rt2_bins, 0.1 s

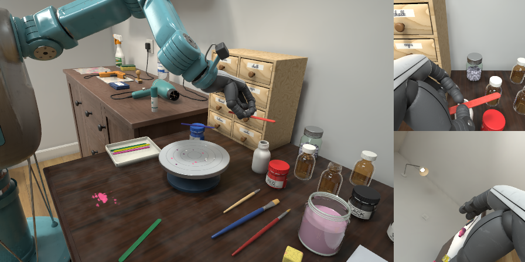R 534 -105 997, 26 96 11, 96 -27 10, 96, tips 15 -12 123, 21 106 124, 4 106 125. L 600 582 922, 58 23 -78, 37 -93 0, 0, tips 18 -35 107, 19 -55 108, 7 -44 65. Camera 951 150 1124, -72 56 -41, 60 80 4

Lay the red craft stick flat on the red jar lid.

0 128 128 128 128 128 128 0 128 128 128 128 128 128 128 128 128 141 137 118 127 128 114 255 128 128 128 128 128 128 128 128 128
